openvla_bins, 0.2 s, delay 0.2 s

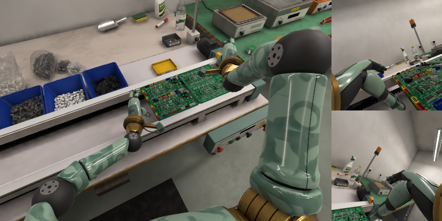R 188 -191 615, -6 -12 99, 36 -93 -9, 81, tips 13 -11 103, 18 89 104, 3 90 105. L -83 -26 659, 24 -13 96, 43 90 2, 81, tips 13 11 103, 18 -89 104, 3 -89 105. Camera 1383, 0 -60 -80

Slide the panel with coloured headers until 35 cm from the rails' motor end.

128 128 128 128 128 128 255 128 128 128 128 128 128 128 128 128 118 123 95 124 122 123 255 128 128 128 128 128 128 128 128 128
